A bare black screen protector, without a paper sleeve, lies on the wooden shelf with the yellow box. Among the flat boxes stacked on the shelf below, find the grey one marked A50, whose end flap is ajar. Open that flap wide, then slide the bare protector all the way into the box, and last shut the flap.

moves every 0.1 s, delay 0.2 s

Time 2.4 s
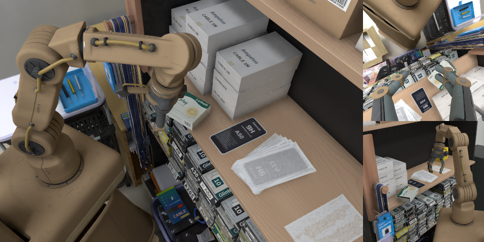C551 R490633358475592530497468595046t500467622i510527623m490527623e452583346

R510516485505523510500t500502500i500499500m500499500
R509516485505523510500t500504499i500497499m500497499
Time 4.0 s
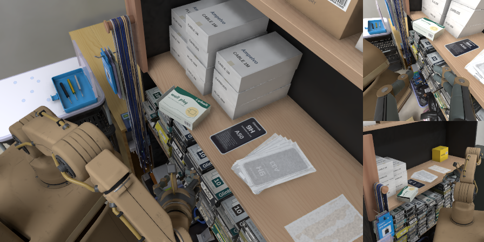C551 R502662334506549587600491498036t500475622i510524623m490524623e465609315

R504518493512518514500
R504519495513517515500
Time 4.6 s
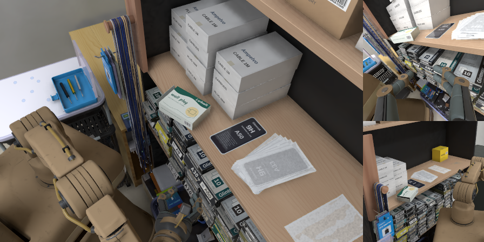C551 R505674329529528591588531463036t500475622i510524623m490524623e463623307

R504522501514514516500
R504522504515513516500
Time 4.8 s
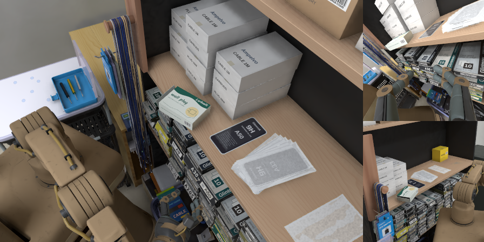C551 R506679329536521591578546458036t500475622i510524623m490524623e463628305

R503522506516512517500
R503523507516512517500
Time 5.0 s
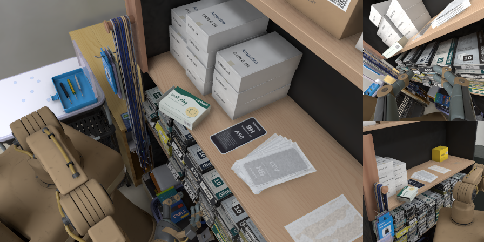C551 R507683329543516589567560456036t500475622i510524623m490524623e463634305

R503523509516511517500
R502524511516509517500
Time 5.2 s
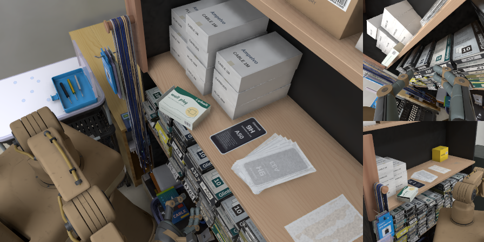C551 R508688331550510586554574460036t500475622i510524623m490524623e462639305

R501525513517509518500
R500525516517508518500
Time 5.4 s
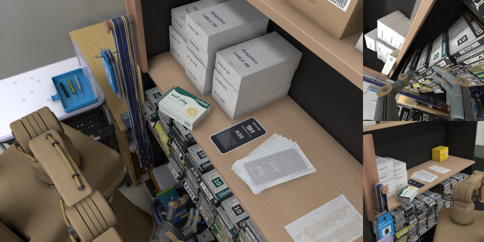C551 R509694333555506583541585466036t500475622i510524623m490524623e462644305

R500524517516507518500
R500522516515506516500
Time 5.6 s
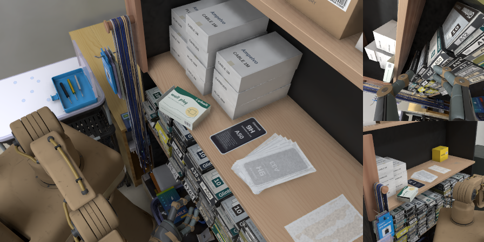C551 R509699336560503580527593477036t500475622i510524623m490524623e462650307

R499519514513505514500
R499514511508503510500
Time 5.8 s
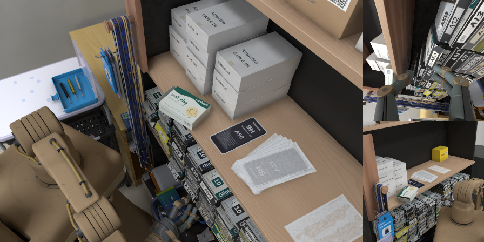C551 R509704339564501577513598488036t500475622i510524623m490524623e462654309

R500509507505502506500
hold
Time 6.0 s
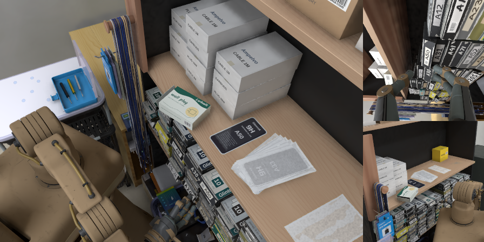C551 R509708342566500575504600497036t500475622i510524623m490524623e462657310

hold
hold
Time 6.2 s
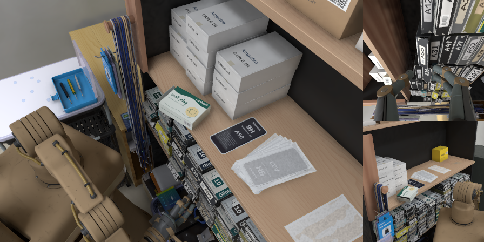C551 R509710343567500574500600500036t500475622i510524623m490524623e462658311

R505500503
R511500507
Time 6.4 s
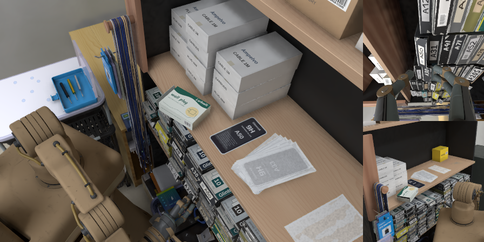C551 R509710343567500574500600500036t500475622i510524623m490524623e462658311

R517500510
R520500512
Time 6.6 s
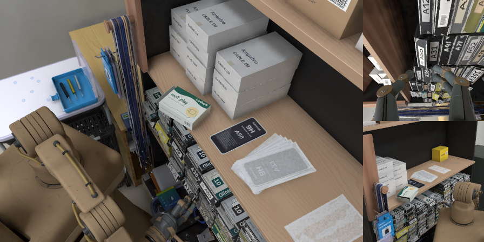C551 R511710344567500574500600500036t500475622i510524623m490524623e464658312

R518500511
R515499509
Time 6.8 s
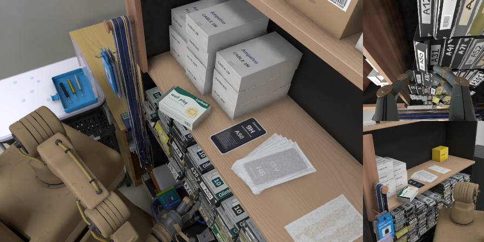C551 R516710347567500574500600500036t500475622i510524623m490524623e466659315

R509497506500501501500
R504494502
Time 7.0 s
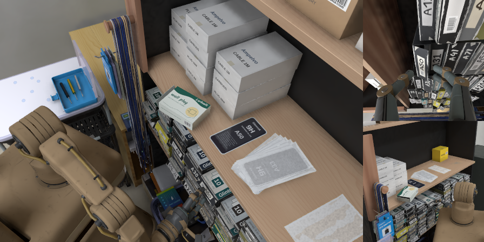C551 R519709349567500574500600500036t500475622i510524623m490524623e468659317

R500492500
R496491498
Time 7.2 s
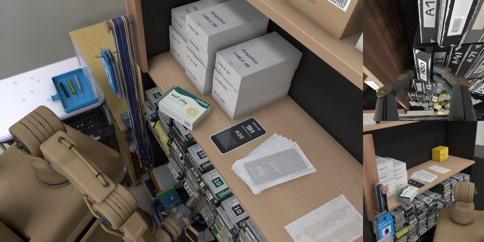C551 R520708349568500574500600500036t500475622i510524623m490524623e469657317

R495488497
R496486498
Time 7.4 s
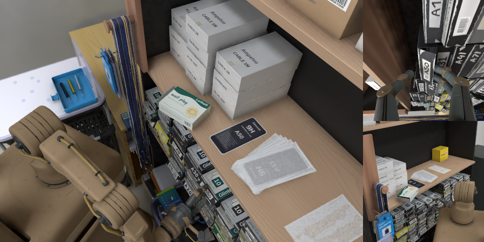C551 R519706349568501574499600500036t500475622i510524623m490525623e469654316

R497485499
R498484500
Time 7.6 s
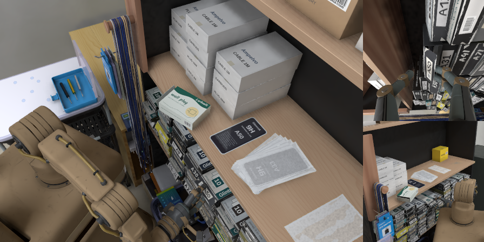C551 R518703348568501574499600500036t500475622i510524623m490525623e470651315

R499486500
R501489501
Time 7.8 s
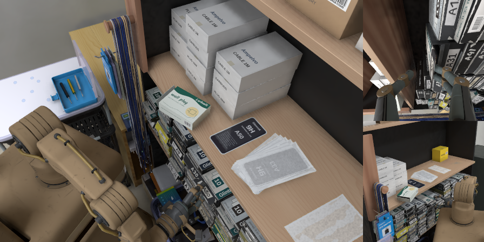C551 R517699348568501573499600500036t500475622i510525623m490525623e470647314

R502491502
R501494501
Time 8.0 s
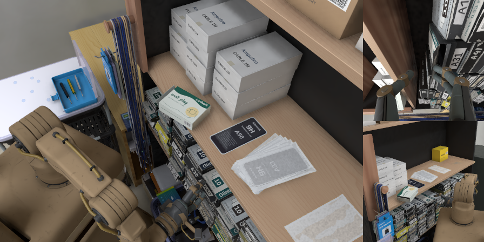C551 R517697348568501574499600500036t500475622i510525623m490525623e470644313

hold
hold
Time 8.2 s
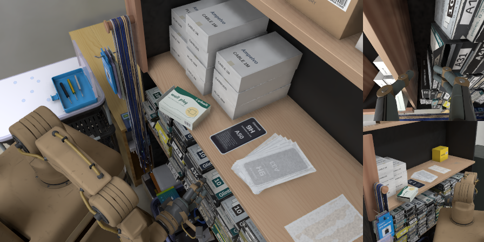C551 R518695348568501574499600500036t500475622i510525623m490525623e471643313

R501500501
hold
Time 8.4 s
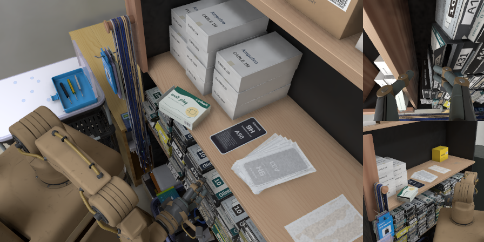C551 R518695348568500574500600500036t500475622i510525623m490525623e471643313

hold
hold
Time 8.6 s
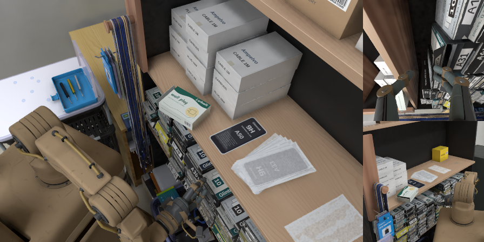C551 R518695348568500574500600500036t500475622i510525623m490525623e471643314

R498497500499501500500
R495492500499502501500
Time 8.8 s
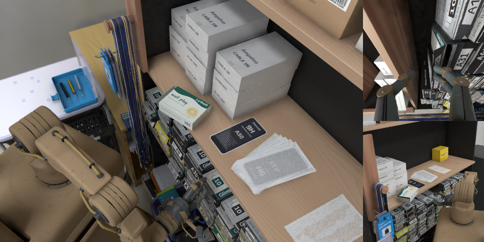C551 R518695348568500574500600500036t500475622i510525623m490525623e471643314

R492483505498504502500
R490475512497505503500
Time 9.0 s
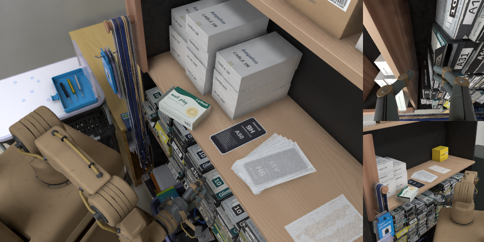C551 R517694348569502573499600499036t500475622i510525623m490525623e471640313

R491470520496506504500
R495469526497506504500
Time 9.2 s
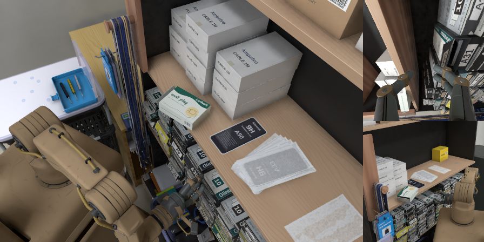C551 R514688350572505569496600496036t500475622i510525623m490525623e471632313

R504475527498506503500
R515484524498505502500
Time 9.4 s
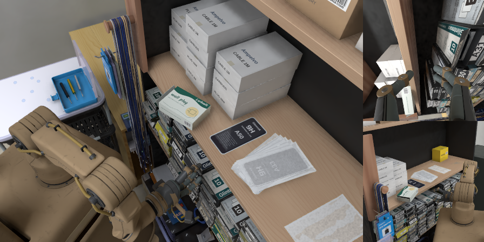C551 R513681355575510565492600494036t500475622i510525623m490525623e473622317

R524492521499505501500
R530498520500505500500
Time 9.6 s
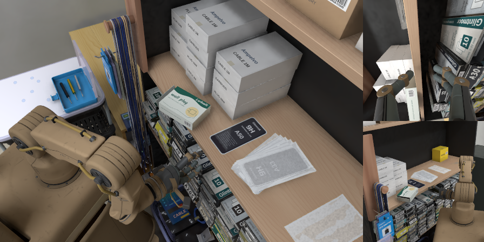C551 R516677361578512562490599492036t500475622i510525623m490525623e475617324

R531500519500505500500
R529500517499504501500
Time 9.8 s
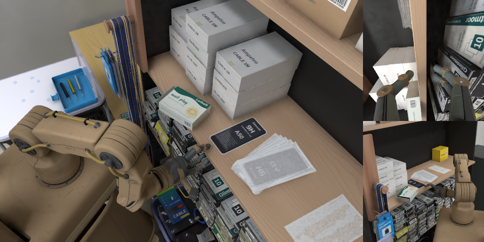C551 R523677365580513559490599492036t500475622i510525623m490525623e478616331

R522500513499503501500
R515500508500503500500
